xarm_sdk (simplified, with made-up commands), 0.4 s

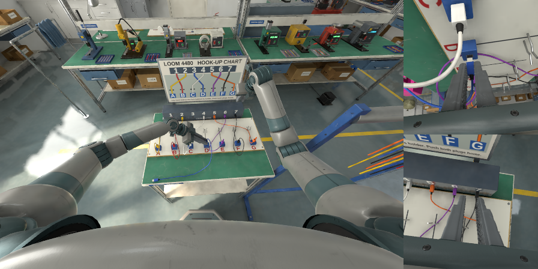R 762 -230 1061, 50 3 -87, 7 -100 0, 19. L 587 -21 871, 4 -71 -71, 100 6 -1, 13. Base. Head 0 54. Camera 130 0 1594, 58 0 -82, 0 -100 0
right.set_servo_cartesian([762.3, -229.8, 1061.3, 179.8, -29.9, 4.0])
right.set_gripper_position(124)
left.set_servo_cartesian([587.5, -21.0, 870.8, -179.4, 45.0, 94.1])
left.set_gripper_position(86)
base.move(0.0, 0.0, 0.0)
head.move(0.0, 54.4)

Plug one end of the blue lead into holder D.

right.set_servo_cartesian([762.2, -229.8, 1061.4, 179.7, -29.9, 4.0])
left.set_servo_cartesian([587.0, -20.3, 856.6, -179.4, 44.5, 94.1])
left.set_gripper_position(0)
base.move(-0.1, 0.0, 0.0)
head.move(-0.1, 54.4)
